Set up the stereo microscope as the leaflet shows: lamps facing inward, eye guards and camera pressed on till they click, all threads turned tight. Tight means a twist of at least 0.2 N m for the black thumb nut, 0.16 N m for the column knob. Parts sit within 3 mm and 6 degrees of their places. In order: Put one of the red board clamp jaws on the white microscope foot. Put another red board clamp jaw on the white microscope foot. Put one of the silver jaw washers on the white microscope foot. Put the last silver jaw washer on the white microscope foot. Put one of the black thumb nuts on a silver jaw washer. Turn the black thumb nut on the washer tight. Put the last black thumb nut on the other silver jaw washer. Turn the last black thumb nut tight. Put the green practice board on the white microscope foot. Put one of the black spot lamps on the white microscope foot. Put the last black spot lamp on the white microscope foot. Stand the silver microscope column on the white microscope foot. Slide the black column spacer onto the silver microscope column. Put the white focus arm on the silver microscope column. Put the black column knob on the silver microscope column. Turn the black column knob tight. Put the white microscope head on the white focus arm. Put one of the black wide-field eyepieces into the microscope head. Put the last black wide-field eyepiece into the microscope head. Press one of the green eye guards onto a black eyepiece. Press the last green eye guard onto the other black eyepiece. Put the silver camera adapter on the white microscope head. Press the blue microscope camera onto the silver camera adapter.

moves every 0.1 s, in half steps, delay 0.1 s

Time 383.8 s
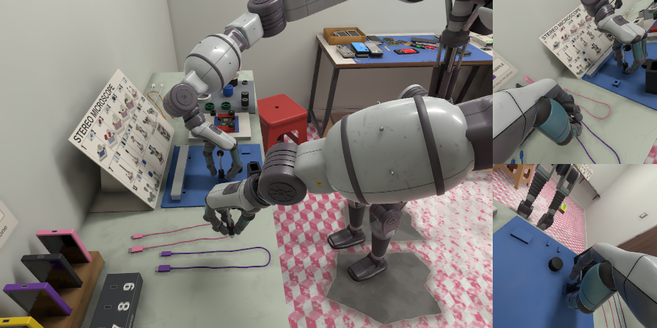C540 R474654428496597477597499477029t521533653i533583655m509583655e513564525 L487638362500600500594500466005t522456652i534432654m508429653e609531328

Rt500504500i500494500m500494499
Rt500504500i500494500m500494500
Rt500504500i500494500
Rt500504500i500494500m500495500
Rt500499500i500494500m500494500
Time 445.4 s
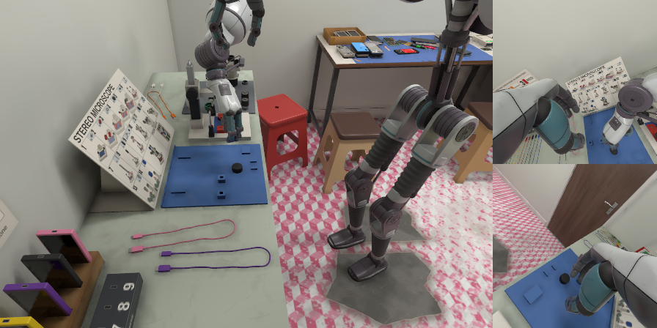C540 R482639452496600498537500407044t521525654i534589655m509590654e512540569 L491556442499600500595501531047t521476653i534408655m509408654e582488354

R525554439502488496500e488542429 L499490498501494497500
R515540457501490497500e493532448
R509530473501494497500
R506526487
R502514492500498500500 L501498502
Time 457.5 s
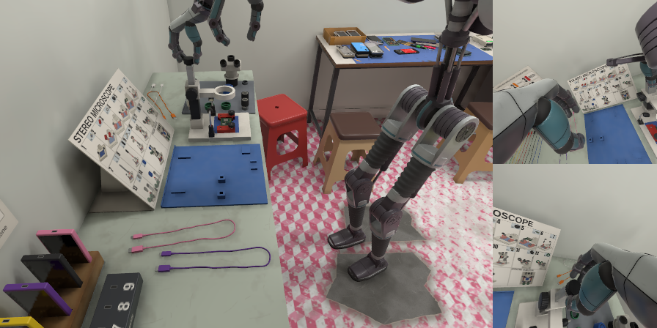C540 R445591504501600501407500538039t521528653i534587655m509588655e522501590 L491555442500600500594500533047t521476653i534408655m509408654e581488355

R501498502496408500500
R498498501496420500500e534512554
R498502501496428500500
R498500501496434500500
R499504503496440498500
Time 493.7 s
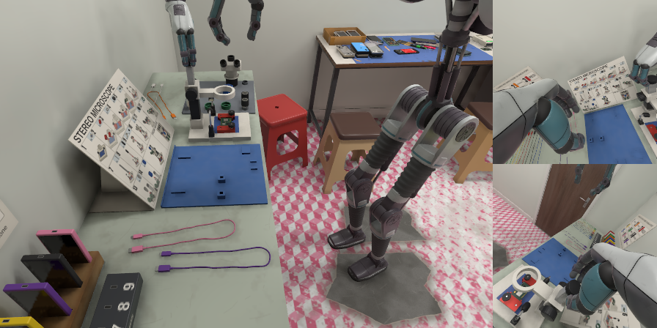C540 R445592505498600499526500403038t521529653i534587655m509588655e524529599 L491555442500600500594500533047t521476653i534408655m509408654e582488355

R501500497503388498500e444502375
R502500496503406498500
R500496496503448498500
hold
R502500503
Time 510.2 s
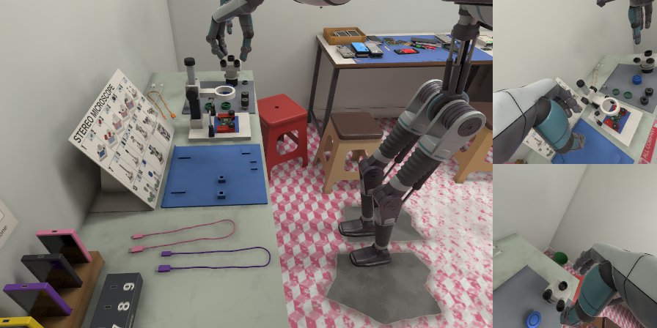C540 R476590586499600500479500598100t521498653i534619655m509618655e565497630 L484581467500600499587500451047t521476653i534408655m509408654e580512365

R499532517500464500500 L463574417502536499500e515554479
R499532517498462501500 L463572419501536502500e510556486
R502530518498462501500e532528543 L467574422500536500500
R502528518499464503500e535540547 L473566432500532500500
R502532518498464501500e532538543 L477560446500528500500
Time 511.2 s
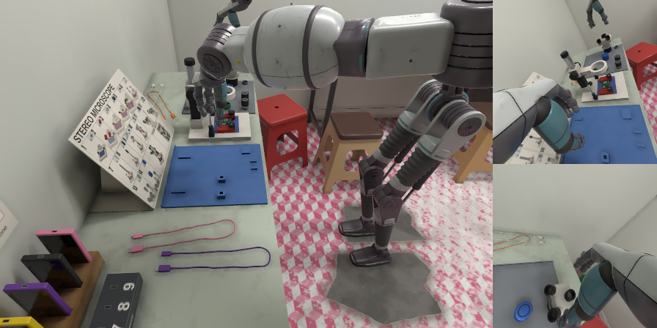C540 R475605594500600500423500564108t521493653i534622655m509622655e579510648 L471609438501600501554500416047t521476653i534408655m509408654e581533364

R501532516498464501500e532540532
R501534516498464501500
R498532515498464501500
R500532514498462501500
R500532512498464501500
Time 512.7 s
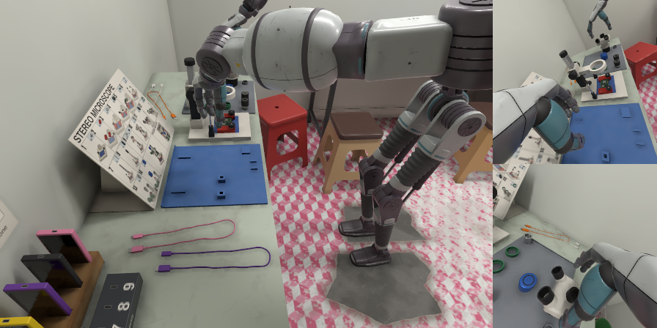C540 R476622601500600500400500503108t521493653i534622655m509622655e590520657 L472610438501600500554500416047t521476653i534408655m509408654e581534364

R499520503
R502542503
R502554503e497540499
R498548501
R500544500
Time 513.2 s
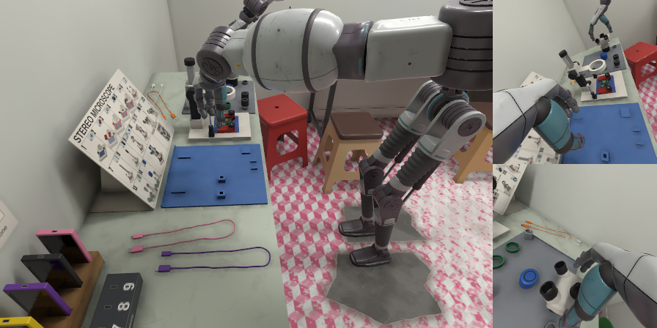C540 R476629601500600500400500503108t521493653i534622655m509622655e589524657 L472610438501600500554500416047t521476653i534408655m509408654e581534364

R500536500
R502520499
hold
hold
R500500500
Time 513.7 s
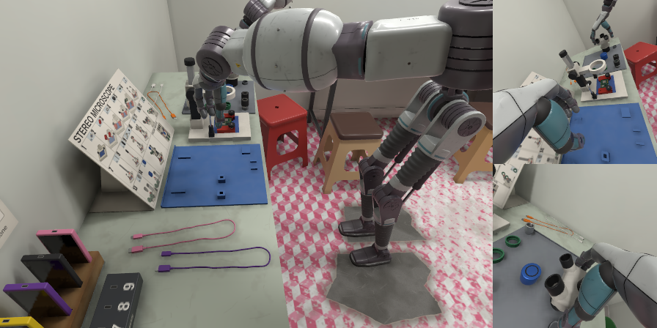C540 R476636601500600500400500503108t521493653i534622655m509622655e588528656 L471610438501600500554500416047t521476653i534408655m509408654e581533364

Rt500503500i500498500m500499500
Rt500506500i500495500m500496500
Rt500506500i500495500
Rt500506500i500495500m500495500
Rt500506500i500495500m500495500
Rt500506500i500495500m500495500
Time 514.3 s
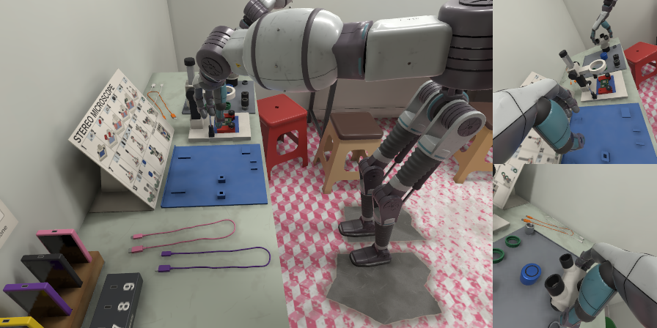C540 R476636601500600500400500503095t522501653i534616655m509617655e588529656 L472610438501600500554500416047t521476653i534408655m509408654e581533364

Rt500501500i501500500m500495500
Rt500508501i500496501m500497500
Rt500521501i499490501m500492500
Rt501534499i499483501m499486499
Rt502536497i499482500m499484498
hold
R498498501
R498492501
R499482498500498500500
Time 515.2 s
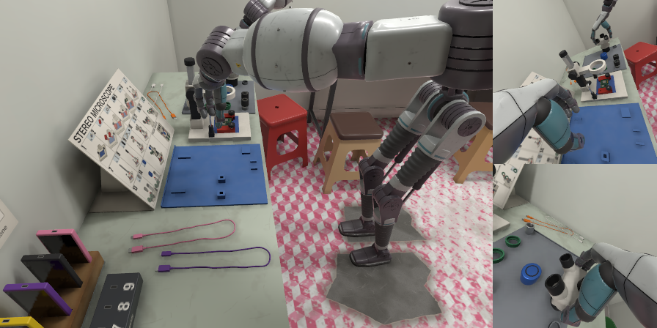C540 R476636601500600500400500503090t522504653i534614655m509614654e588528656 L471610438501600500554500416047t521476653i534408655m509408654e581533364

R499464491500490500500
R499444479501482502500
R501426461501472502500e504464502
R504426443500466500500e495460496
R502432430500462500500e486464490
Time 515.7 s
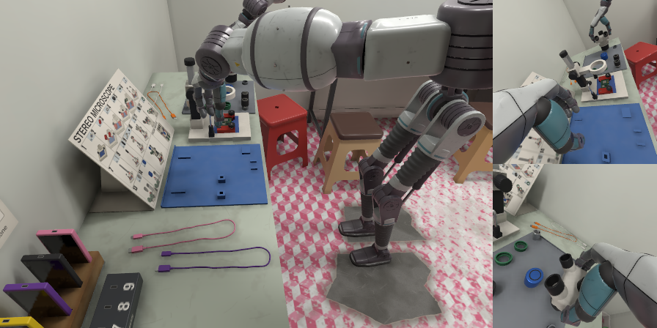C540 R476627597500600501400500491090t522504653i534614655m509614654e589524657 L471610438501600500554500416047t521476653i534408655m509408654e581533364

R500440426500462500500e481470486
R499444425499462498500e479472482
R501444423499462498500e474474478
R503446422500464500500e473478477
R503450420500464500500e469484474
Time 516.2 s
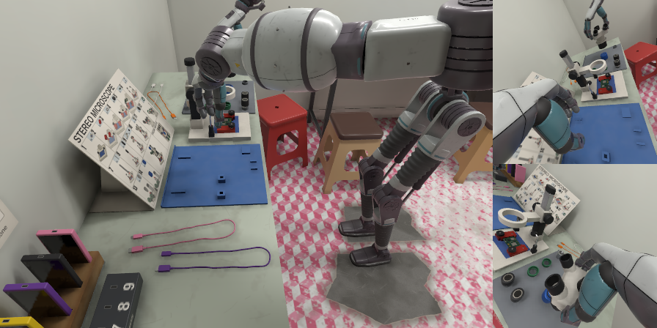C540 R476612578499600501410500457090t522504653i534614655m509614654e585516653 L471610438500600500554500416047t521476653i534408655m509408654e581533364

R502452418497462499500e468488473
R502454418499462498500e466492469
R500456419500462500500e465496468
R500456419498462501500e464500466
R502460418499464498500e463502464
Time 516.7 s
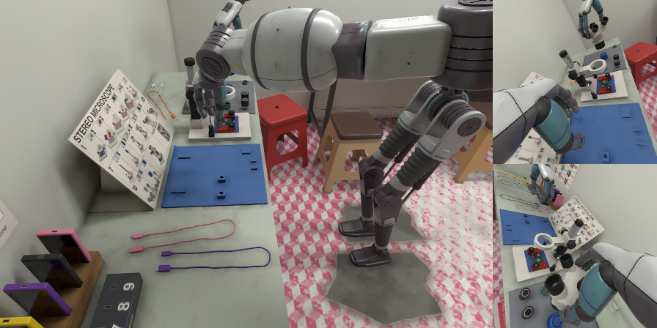C540 R476600555498600501432500426090t522504653i534614655m509614654e574513644 L471610438501600500554500416047t521476653i534408655m509408654e581533364

R502460418500464500500e461504461
R502460413498462501500e458506456
R502462413498464501500e458506453
R503466415500464500500e454510446
R503470415500464500500e453510442
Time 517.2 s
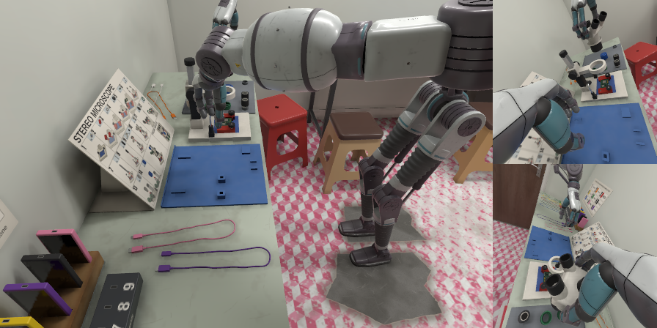C540 R476593535498600501458500409090t522504653i534614655m509614654e565515635 L471610438501600500554500416047t521476653i534408655m509408654e581533364

R502474413500462500500e452512436
R502478413500464500500e454512432
R501488423500468500500e459514436
R502498437500472500500e466514443
R504510457500480500500t500535498m500484499e476518458
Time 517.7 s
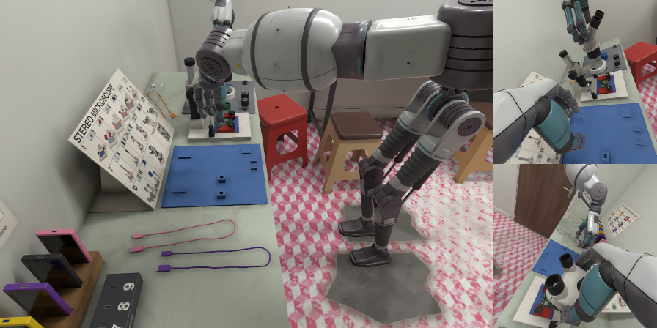C540 R476588511498600500493500400090t522504653i534614655m509614654e552519615 L471610437501600500554500416047t521476653i534408655m509408654e581533364

R501510476498486501500e486514474
R501508490498492501500e490510485
R502504496500494500500e495506492
R503498498500498500500e498502497
Re500498500
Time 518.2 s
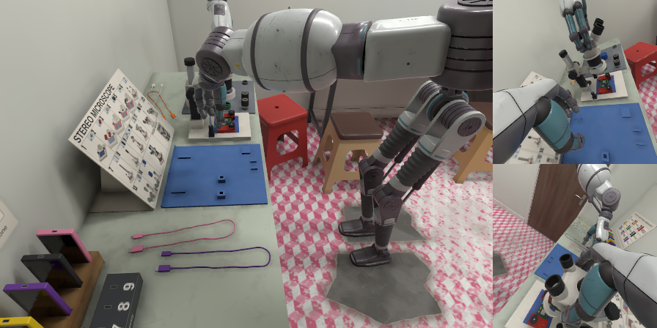C540 R476592506498600500503500400090t521504654i534614655m509615655e549522611 L471610438501600500554500416047t521476653i534408655m509408654e581534364

hold
Rt502535497i498482500
hold
hold
R501490502
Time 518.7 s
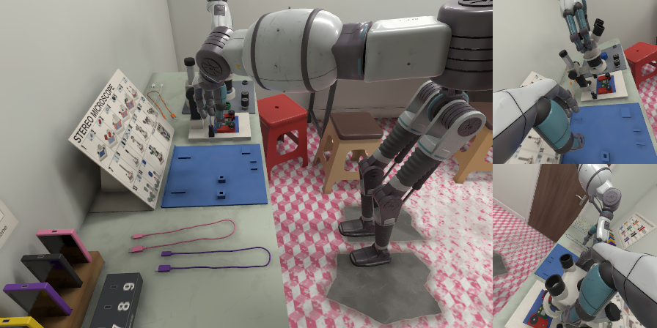C540 R476592506498600500503500400090t521504654i533614655m509615655e549523611 L471610438501600500554500416047t521476653i534408655m509408654e581533364

hold
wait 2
R502492499
hold
R503494501
R503502501t503535497
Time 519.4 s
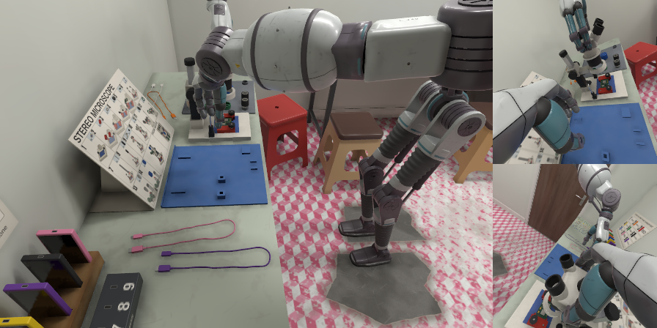C540 R476592506498600500503500400090t521504654i533614655m509615655e549522611 L471610438501600500554500416047t521476653i534408655m509408654e581533364

R504506500
R504504500502502499500
R503500501
R501500502
R503504501e500500500
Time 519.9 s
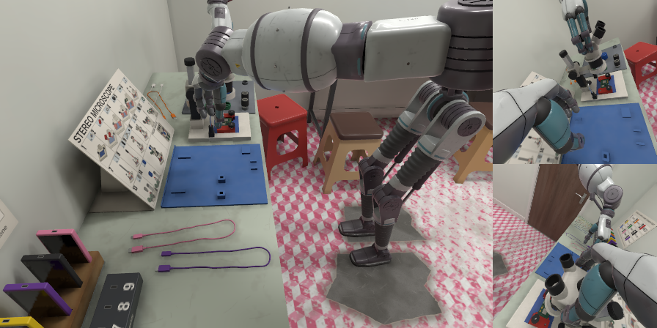C540 R476594506498600501502501400090t522504654i533614655m509615655e549523611 L471610438501600500554500416047t521476653i534408655m509408654e581533364

R503506501e499500498
R502502499e499500498
hold
hold
hold
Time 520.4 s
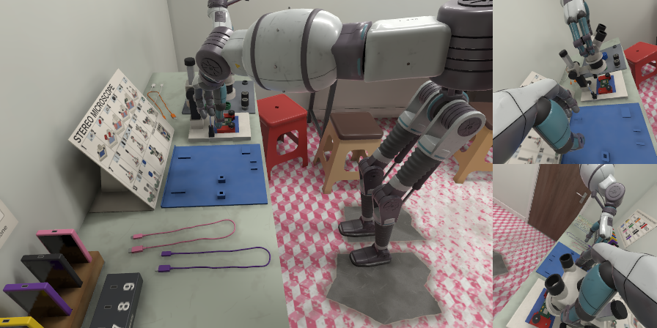C540 R476597506498600501502501400090t522504654i533614655m509615655e549524611 L471610438501600500554500416047t521476653i534408655m509408654e581534364

R501502502
R501514502
R502522499
R500518500e498508497
R502516499e499506498
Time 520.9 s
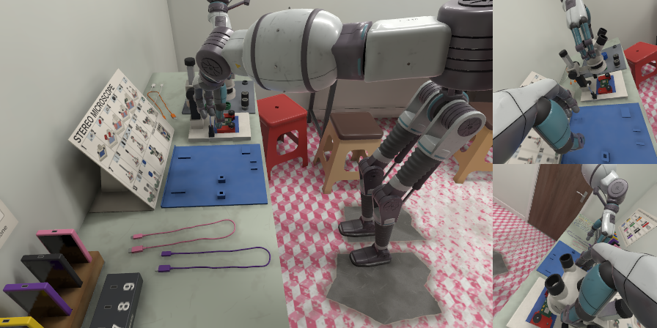C540 R476602506498600501502501400090t522504654i533614655m509615655e549527611 L471610438501600500554500416047t521476653i534408655m509408654e581534364

R502514499e499508498
R503512501e499508498
R500506500e499504498
R502500499
hold
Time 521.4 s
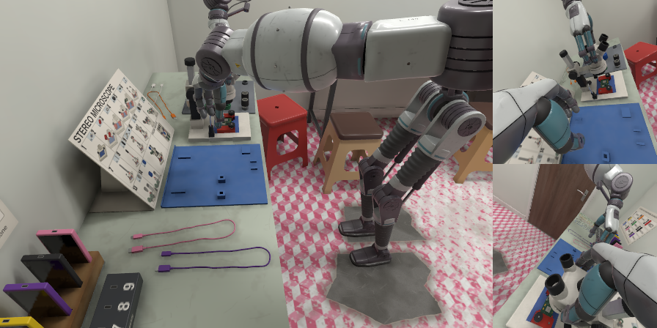C540 R476606506498600501502501400090t522504654i533614655m509615655e549529610 L471610438501600500554500416047t521476653i534408655m509408654e581534364

hold
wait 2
R500498500t500517500i499491501m500492500
Rt499500500i500500501m500499500
R502496499t500499500i500501500m500501500
hold
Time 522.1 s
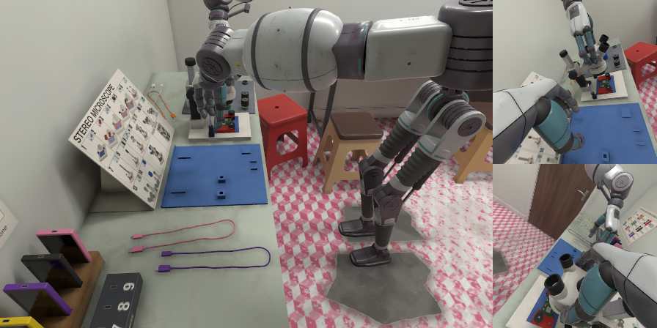C540 R476606506498600500502500400093t522502653i533616655m509616655e549529610 L472610438501600500554500416047t521476653i534408655m509408654e581534364

Rt500501500i500501499m500501500
R501500502t500501500i500501500m500501500
Rt500496500i500505500m500505500
Rt500491500i500507500m500507500
Ri500505500
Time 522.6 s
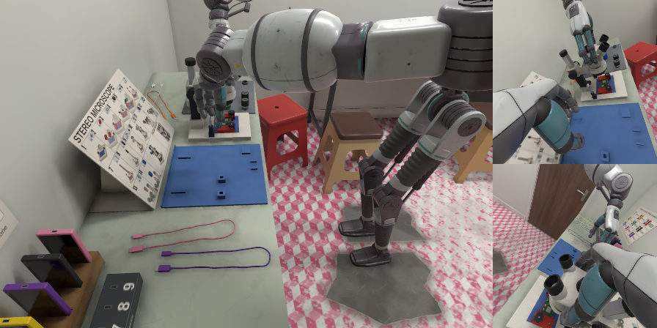C540 R476606506498600501502501400104t522497654i534621654m509621655e549529610 L472610438501600500554500416047t521476653i534408655m509408654e581534364

Rt500496500i500501500m500502500
hold
Rt500501500m500499500
R499500498
hold
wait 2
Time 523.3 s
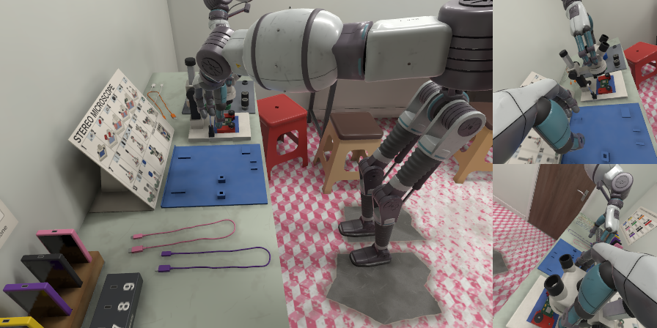C540 R476606506498600501502501400108t522494653i534622654m509622655e549529610 L472610438501600500554500416047t521476653i534408655m509408654e581534364

R498478501
R498458501e502474503
R500446500e503466505
R503448501e503470505
R501452502e502476503
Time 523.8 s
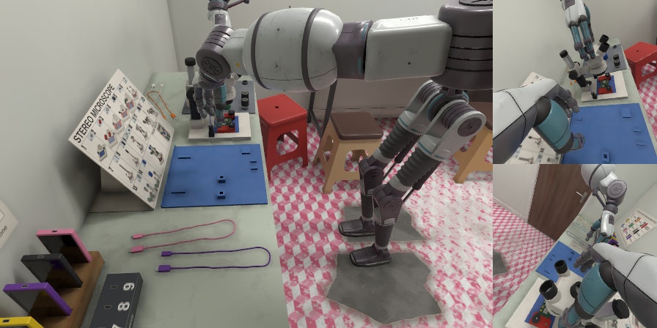C540 R477597506498600501502501400108t522494653i534622654m509622655e549524611 L472610438501600500554500416047t521476653i534408655m509408654e581534364

R498452501e502476503
R500470500
hold
R500498500
hold
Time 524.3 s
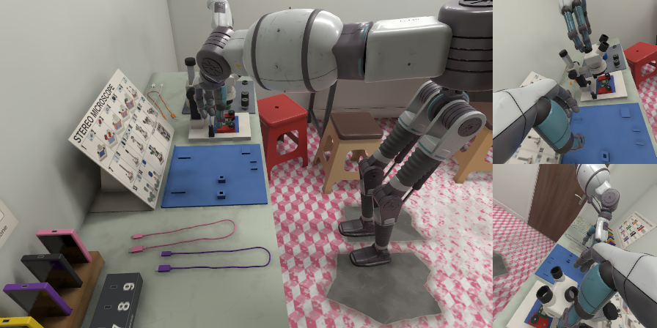C540 R476590506498600501502501400108t522494653i534622654m509622655e549521611 L472610438501600500554500416047t521476653i534408655m509408654e581534364

R501496502500498500500t500501500i500498500m500499500 L500498500501500502500
R506482517500492500500t500505500i500494500m500495500 L502502499508500505500
R511466540500482500500t500508500i500491500m500492500 L503502498514500507500
R520462568500474500500t499510500i500490500m500490500e520494535 L504502495519500511500
R527472587502468499500t499510500i500490500m500490500e525498543 L502498496524500515500
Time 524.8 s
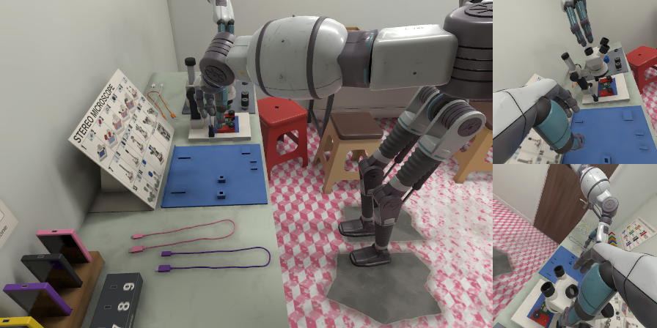C540 R479585514497600500514501401091t522502654i533613655m509614655e552520616 L472610438496600509553510416047t521476653i534408655m509408654e584537361

R530488599501466497500t500510500i500490500m500489500e527506547 L504500495528500518500
R531510601501464497500t500510500i500489500m500489500e526514545 L504502495528500518500
R528528596501464497500t500509500i500489500m500489500e525520539 L501502494524500515500
R527542590501464497500t500509500i500489500m500489500e520524532 L501500497520500513500
R524562582502464496500t500509500i500490500m500489500e516530521 L501502497515500509500
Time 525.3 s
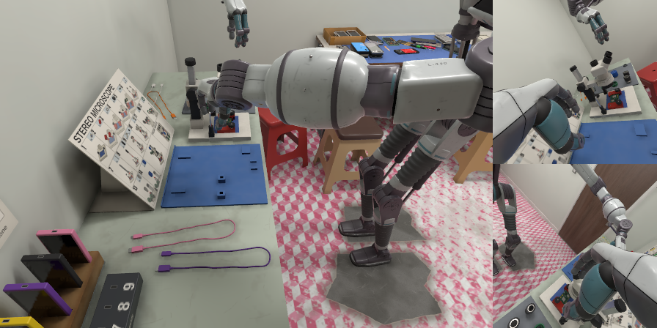C540 R487588539497600499544500410059t521517654i533596655m509597655e559524628 L472610438482594530550535421047t521476653i534408655m509408654e594549356

R522576571503464498500t500509500i500495500m500495500e508534512 L501502497512500507500
R516584559502464499500t500503500i501500500e502536499 L500498500508500505500
R514596548502466499500t500506499i500495500m500495499e495540492 L502504499504500502500
R511600536502466499500t500500499i500499500m500498500e488540481
R508606528503464498500t500503500i500498500m500498500e483544473
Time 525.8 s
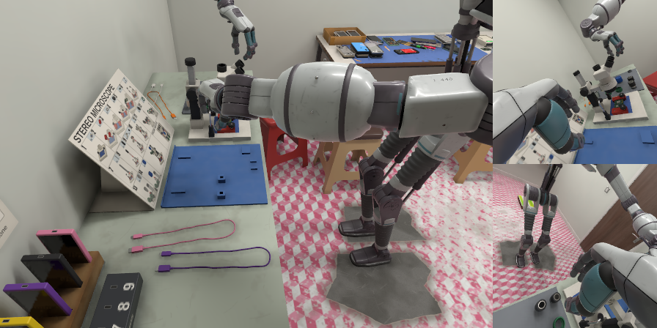C540 R491611554498600499570500429042t521526653i534588655m509588654e560534629 L472610437478591535549542423047t521476653i534408655m509408654e596552355

R506606520503464498500t501509499i500496499m500496499e481546467
R505604516502466499500t500500501i499500500m500500499e481544462
R504594510503470501500t500499500i500501500m500501500e482540461
R502578506503474501500e485534465
R501560502501480502500e486528471
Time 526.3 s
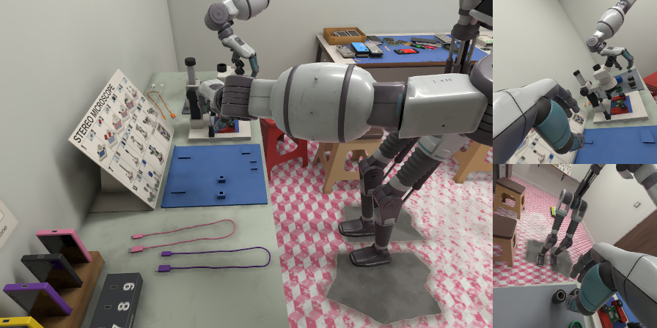C540 R492634558500600499587500450040t522527653i533588654m509588654e556543621 L472610437478591536549542423047t521476653i534408655m509408654e596552355

R500544500501486502500e492520479
R500524500501490502500 L498496501501500502500
R500516500
R502508499
hold
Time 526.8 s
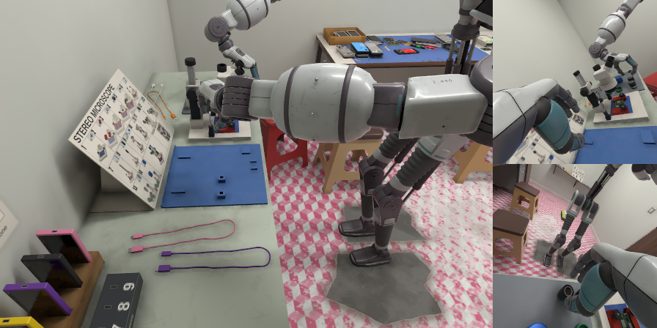C540 R492643558499600499591500459041t522527653i534588654m509589654e554548616 L472610437478591536548542423047t521476653i534408655m509408654e596552355

hold
hold
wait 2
R500514500
R500528500
R502536499 L500502500
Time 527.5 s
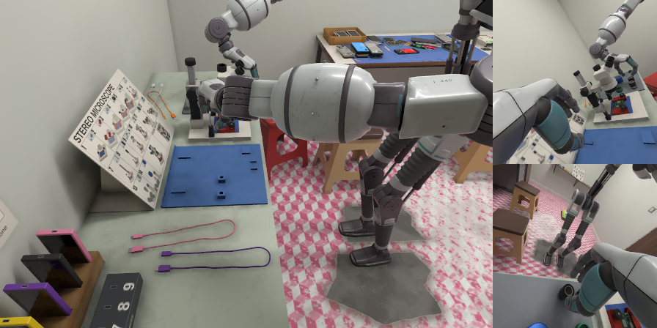C540 R493645558499600500591501459041t522527653i534588654m509589654e554549616 L472610437478591536548542423047t521476653i534408655m509408654e596552355

R498530501
R498528501
R501528502e496508490
R503518501
R499504498
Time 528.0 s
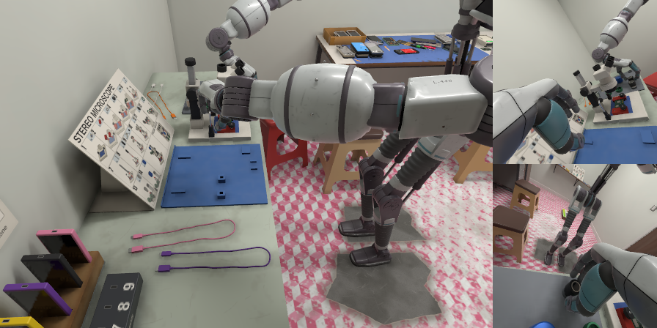C540 R493653558499600500591500459041t522527653i534588654m509589654e554554613 L472610437478591536548542423047t521476653i534408655m509408654e596553355

hold
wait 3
Rt500503500i500497500m500497500
Rt500505500i500496500m500495500
Ri500496500
Rt500504500i500496500m500495500
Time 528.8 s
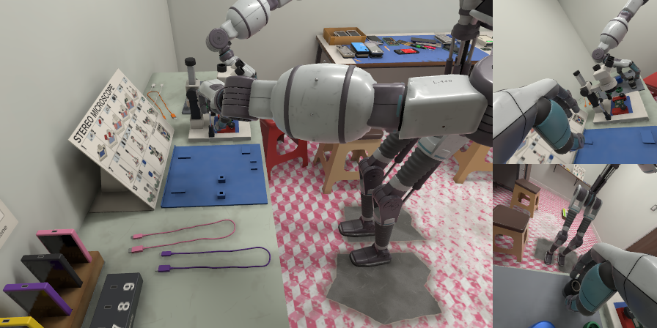C540 R493653558499600500591501459034t522530653i534585654m509585654e554554613 L472610437478591536548542423047t521476653i534408655m509408654e596553355

Rt500503500i500496500m500495500
Rt500503500i500496500m500495500
Rt500499500i500495500m500499500
Rt500501500i499500500
Rt500508498i499498499m500497498
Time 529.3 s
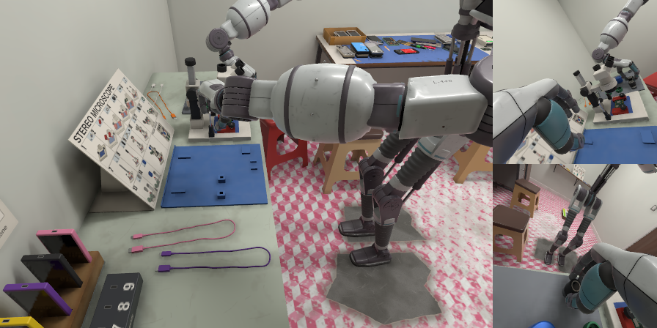C540 R493653558499600500591501459029t522532653i534580655m509581655e554553613 L472610437478591536548542423047t521476653i534408655m509408654e596553355

Rt501515497i499496499m500494498
R500496500i500495499
R500488500i500494498m499493498
R500480500i499493498
R500478500
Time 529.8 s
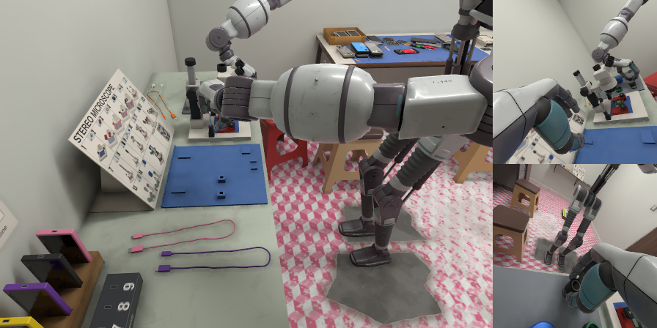C540 R493651558499600500591501459025t522535653i534581654m509580654e554552614 L472610437478591536548542423047t521476653i534408655m509408654e596553355

R504470495499502503500
R507458486497504507500t501514496i499493498
R515440471493508512500t501516496i499492498m500492497e519464545
R525426458494510516500t501517495i499491498m500491497e524456553
R532418449493510519500e527456554
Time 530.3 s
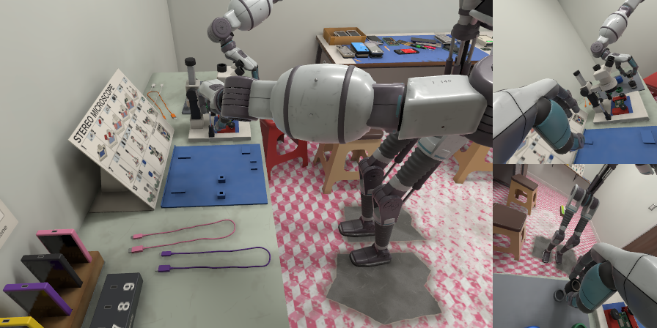C540 R494642554494600498590504456025t522535653i534581654m508580654e556548620 L472610437478591536548542423047t521476653i534408655m509408654e596553355

R533418443491510520500e526460548
R531418440490510518500e523462540
R529420438490510518500e520464532
R528422437491510520500e515464524
R528422437494510520500
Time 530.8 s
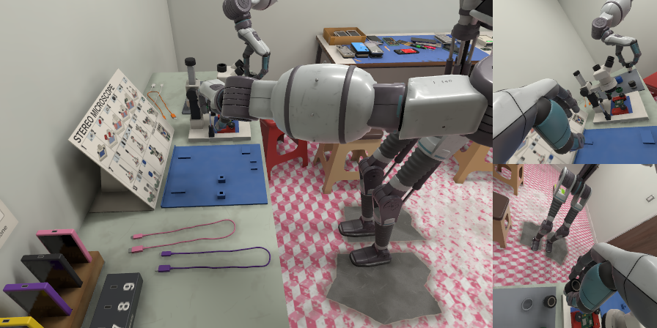C540 R501621539475597493583518447025t522535653i534580655m509579654e562536631 L472610437478591536548542423047t521476653i534408655m509408654e596553355

R527424435494508520500
R525424432494508520500
R521426429495506518500e493462493
R520428428496506519500e488458484
R514432425496506519500e482460476
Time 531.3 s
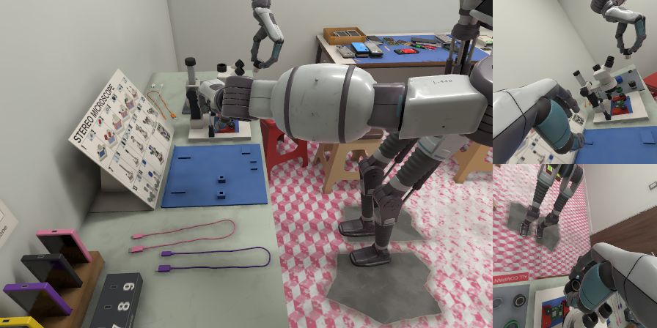C540 R507598520455589492573531439025t522535653i534580655m509579654e562524632 L472610437478591536548542423047t521476653i534408655m509408654e596553355

R508438419496506519500e475462464
R494454423497506518500
R475478435499504517500
R466502455500502514500
R467514478499502510500
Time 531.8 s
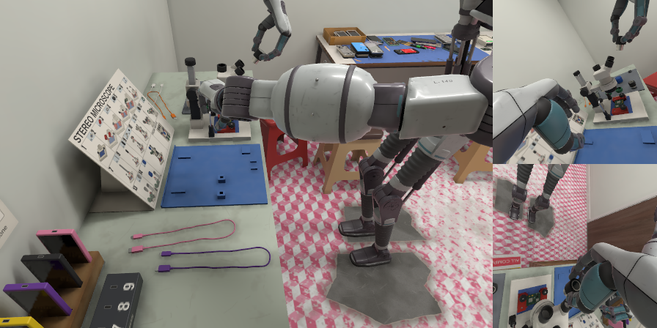C540 R506586502442581494564541435025t522535653i534580655m509579654e556518623 L472610437478591536548542423047t521476653i534408655m509408654e596553355

R474516493498502508500
R486512500
R496508500
hold
hold
